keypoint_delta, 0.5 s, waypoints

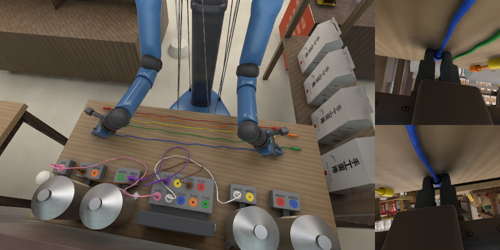R -432 722 365, -74 67 9, -13 0 -99, 12. L 374 722 263, 74 67 -9, 13 0 99, 12. Base. Camera 1541, -1 88 48, 100 2 0

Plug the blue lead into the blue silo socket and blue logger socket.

R529351474545541464541533490 L526391475445546485456539509 B500500500
